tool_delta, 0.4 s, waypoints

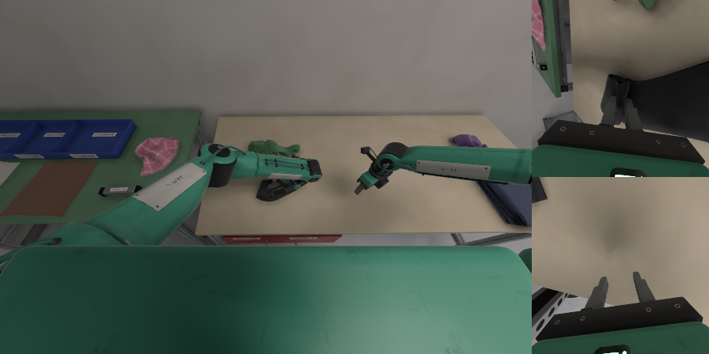R 400 647 354, 0 100 0, 87 0 50, 47. L 28 714 397, -70 71 4, 71 70 -5, 16. Base. Head 0 57. Camera 1548, 0 84 54, 100 0 0

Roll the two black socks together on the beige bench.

R500500500500501501500 L501497499495500500508 B500500500 E500500
